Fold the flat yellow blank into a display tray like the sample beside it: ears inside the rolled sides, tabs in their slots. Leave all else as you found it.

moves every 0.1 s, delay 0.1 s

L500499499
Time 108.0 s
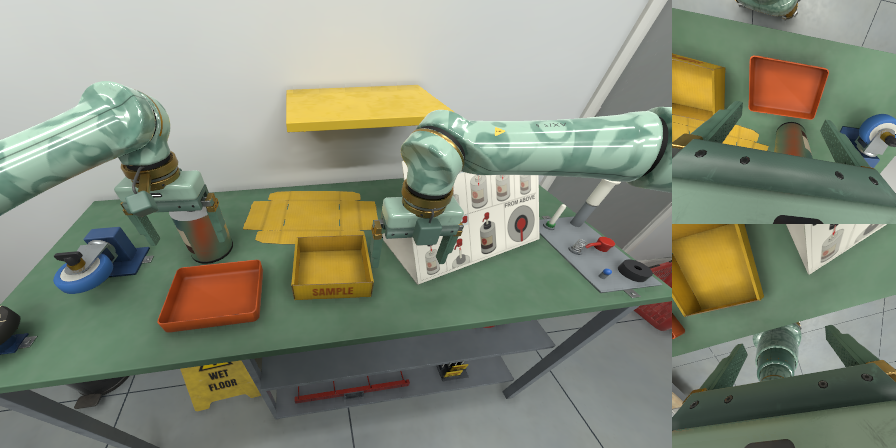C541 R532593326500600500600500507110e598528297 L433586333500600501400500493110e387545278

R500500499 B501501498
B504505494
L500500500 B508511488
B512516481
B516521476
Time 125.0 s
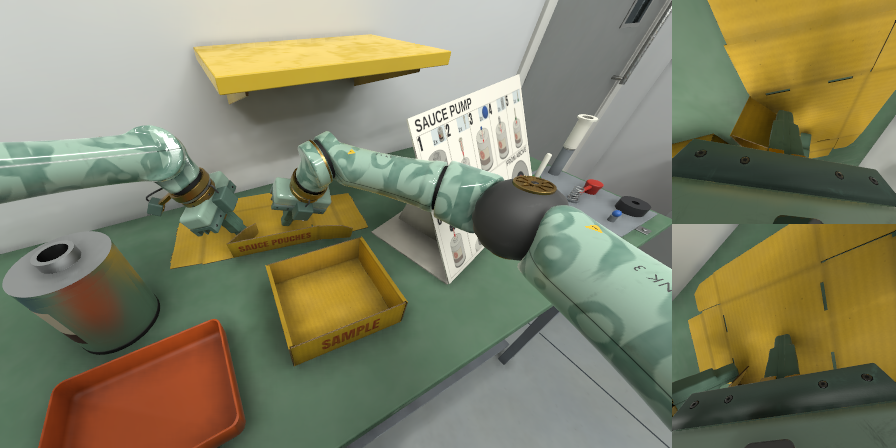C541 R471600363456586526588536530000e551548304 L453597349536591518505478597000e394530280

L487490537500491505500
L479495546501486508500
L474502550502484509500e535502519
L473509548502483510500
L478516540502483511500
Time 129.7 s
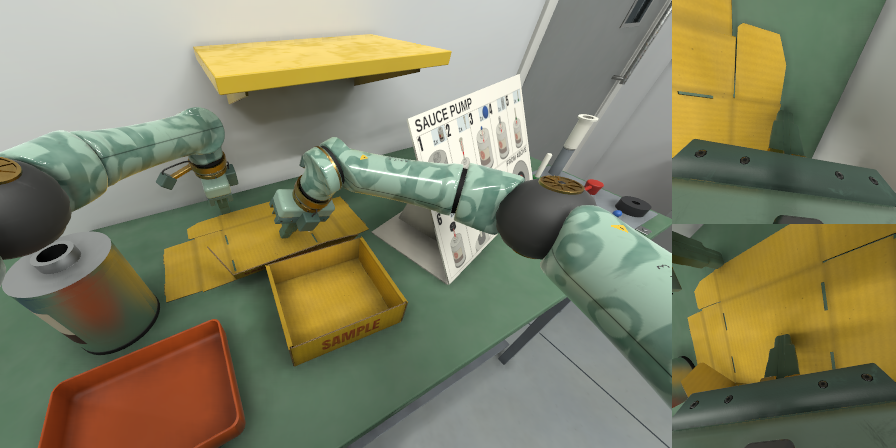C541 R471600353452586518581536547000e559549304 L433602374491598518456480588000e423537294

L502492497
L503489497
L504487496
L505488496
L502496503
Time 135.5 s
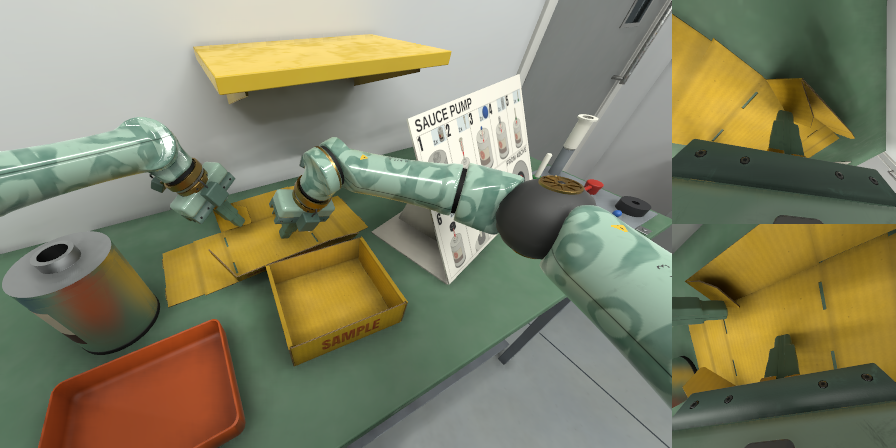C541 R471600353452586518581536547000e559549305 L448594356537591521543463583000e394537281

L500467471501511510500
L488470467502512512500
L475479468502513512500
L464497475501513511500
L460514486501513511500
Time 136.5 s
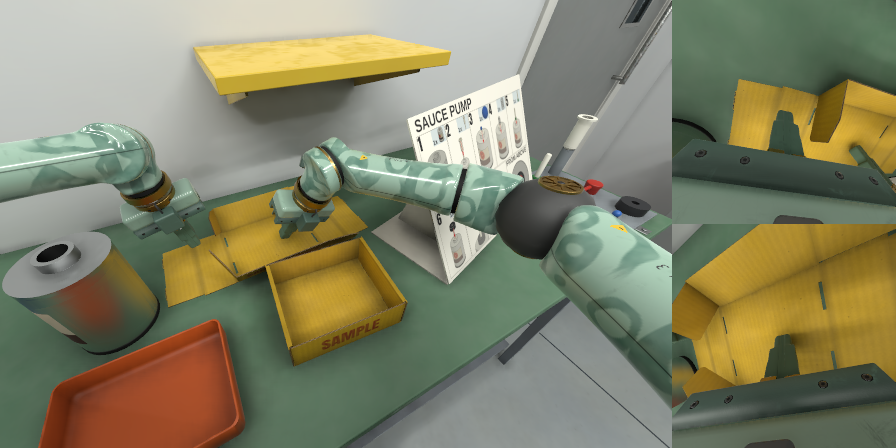C541 R471600353452586518581536547000e558549305 L429597342506598519585485551000e384531272

L500515502
L500508501501500500500
hold
hold
R497508501498501499500 L497508505499501500500
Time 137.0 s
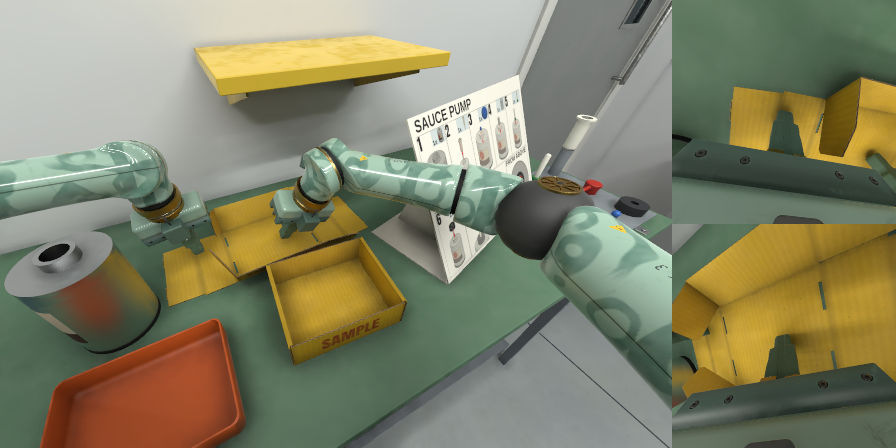C541 R471600353452586518581535547000e558549305 L429601342503598520587488547000e385534274

R495506503498503499500 L494508511499504500500
R490506508498506499500 L488508521500507500500
R485506512499509500500 L482508528500509500500
R478506514500512500500 L476508533501511500500
R473506512500512500500 L472508533501511500500
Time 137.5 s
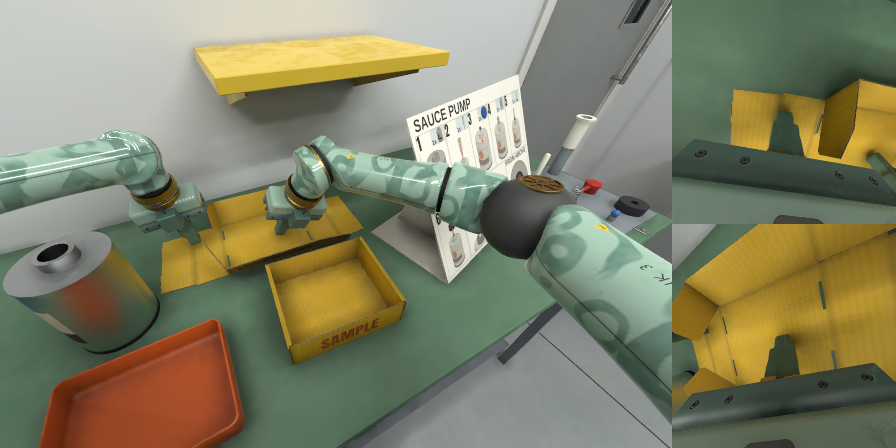C541 R467600356454586522586536537000e553548305 L424601351505598518592489536000e388536276

R466506502499508500500 L466508517501508500500
R461506493499504500500 L462508500e487503490
R460506486 L461508488
R462506484 L463508485
R467506485 L468508485499499500500
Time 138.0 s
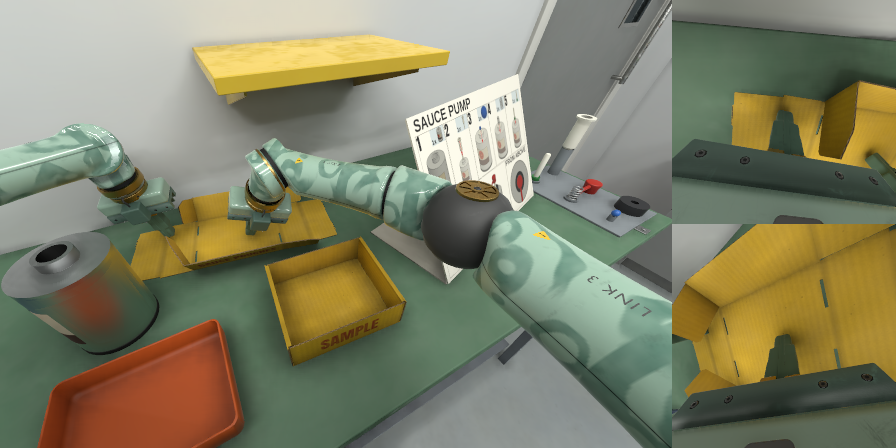C541 R450600355457586527589535528000e535548301 L406601354507598519595488527000e386538274

R472506487 L473508487
R479506491499499500500 L479508491
R486505494 L486507494
R492499497 L491501496
R495493498 L494495497
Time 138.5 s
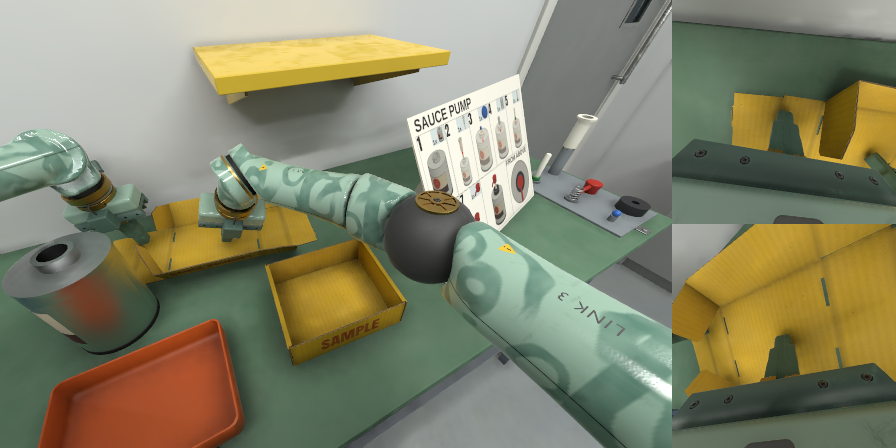C541 R440600350457587526589535529000e523547295 L397601349507598519595488528000e380539268

R498488499500500501500 L490493492498499502500
R500487499 L484493484497499504500
R501492500 L476494476496499504500
L471495472496499504500
R500500499 L473496474496499504500e488494481
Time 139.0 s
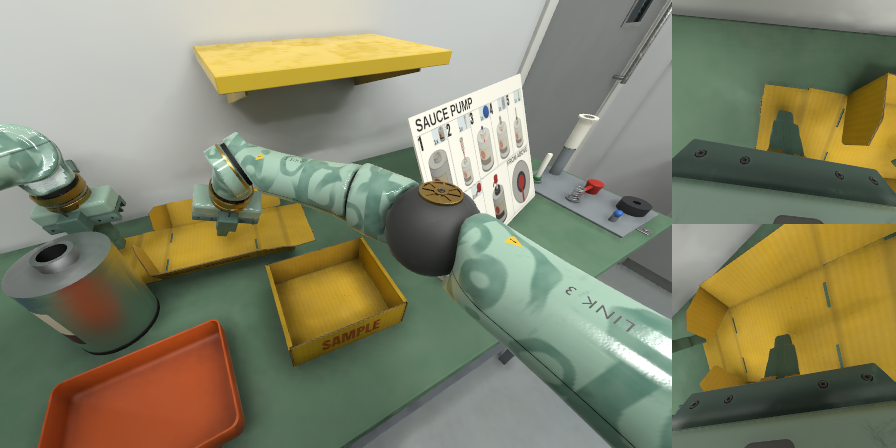C541 R440596350457586526589536529000e524545295 L388598340502599514595494530000e376537262

L480497480496500504500e493494488
L489498489498500503500
hold
hold
hold
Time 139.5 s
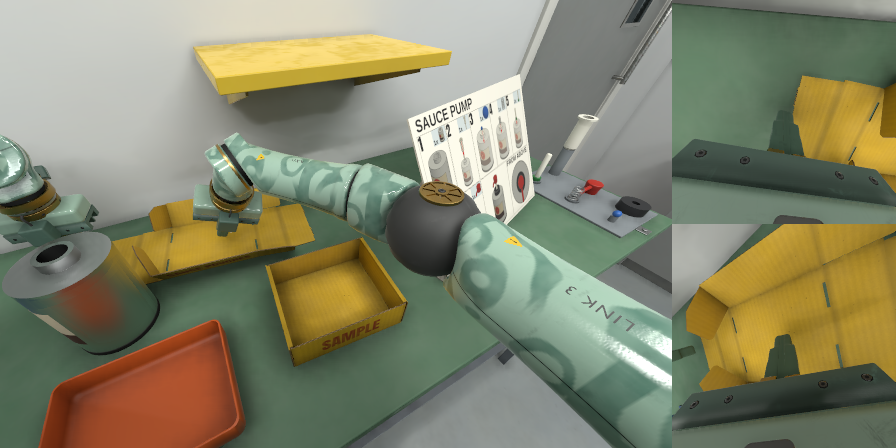C541 R440596350457586526589536529000e524545295 L380597334497599510595500530000e372536256

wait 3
L501499499
hold
hold
L500500499
hold
hold
R503500501 L503499501 B500501501
R508500502500501500500 L507499504500501500500 B500503504
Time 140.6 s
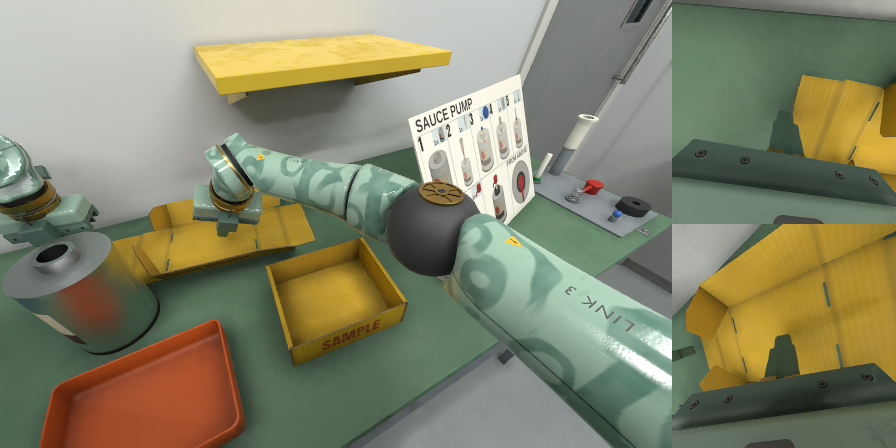C541 R440596349457586526589536529000e524545295 L380597333497599510595500530000e372536256

R513500504 L512500507500502500500 B500504507
R517499505500502500500e519503509 L515500509500502500500 B499505510
R521499506500503500500 L520499512500502500500 B499507513
R525499507500503500500 L523499514500503500500 B499508516
R528500508500503500500 L526500515500504500500 B499509518
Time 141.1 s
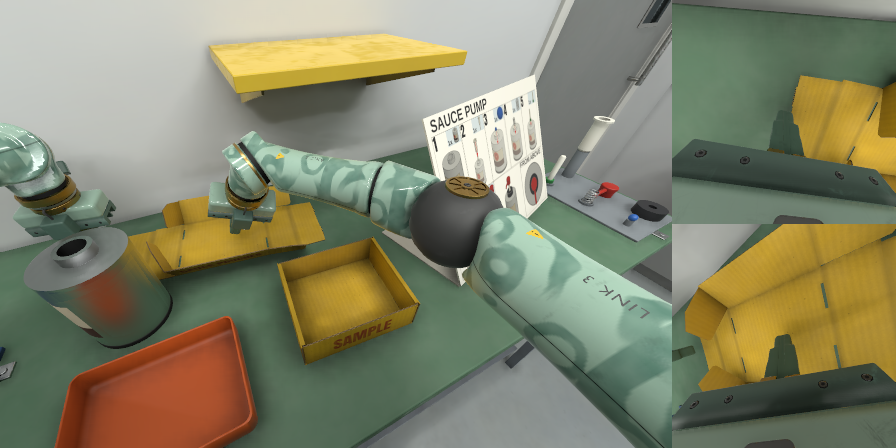C541 R447596352457586527590536526000e532545299 L387597338497599510596500527000e375536261

R532500509500504500500 L530500516500504500500 B498510519
R534499508500505500500 L532499517500504500500 B498511521
R535499508500505500500 L534499518500504500500e521496522 B498512522
R536500508500504499500 L535499518500505500500 B498512523
R537500507500504499500 L535499517501505500500 B498512523
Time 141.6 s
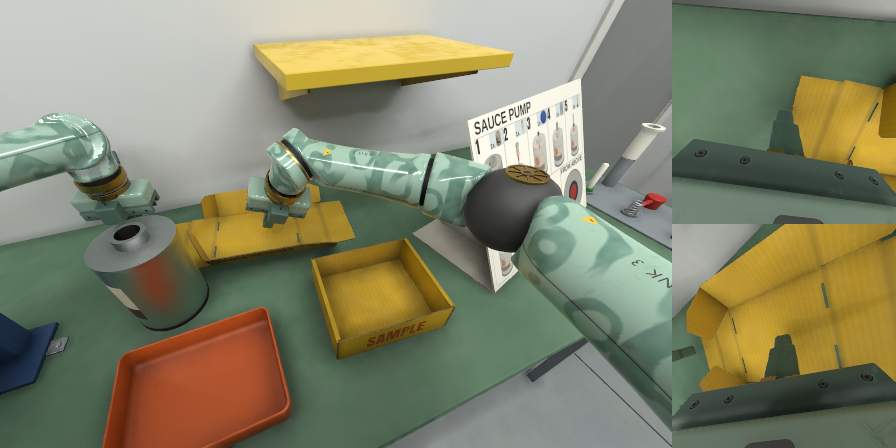C541 R464596357459586531591536519000e549545304 L404597347498600510598500520000e385535272

R537499506500504500500 L535499516501504500500 B498512522
R536499506499504500500 L535499515500504500500 B498511521
R534500505499504500500 L533500514500504500500 B498511521
R532500504500504500500 L531500512501504500500 B499510520
R529500503500504500500 L528499510501504500500 B499509518
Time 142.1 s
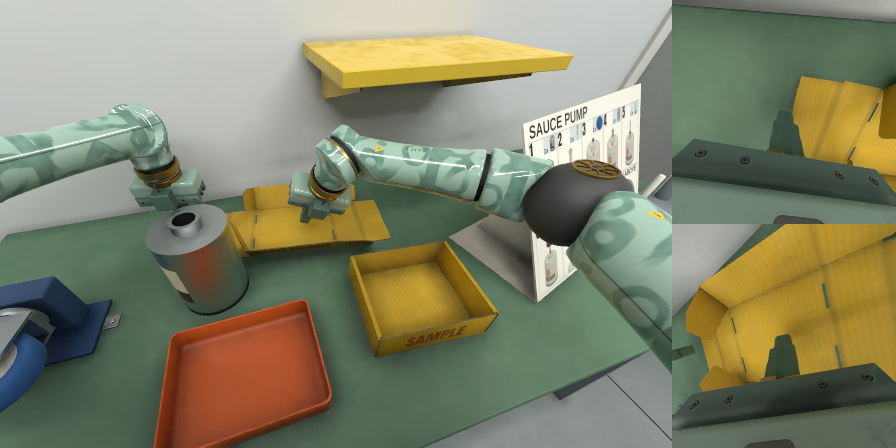C541 R484596360462586533593536512000e566544304 L423597356498600510599500512000e397536283

R525499503500503500500 L525499509500503500500 B499508515
R521500502500502500500 L522499507500502500500 B499507513
R517499501500502500500 L517499505500502500500e514497506 B499505510
R512500500 L511499504 B499504508
R507499500500501500500 L507499502501501500500
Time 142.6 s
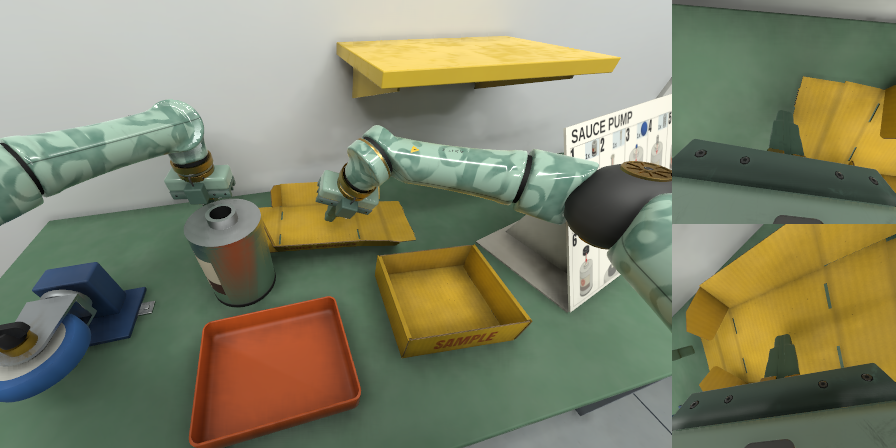C541 R497596362464586536593536507000e577543303 L435597360499600510600500506000e408536288

R503500499 B500501502
hold
L500499500
hold
hold
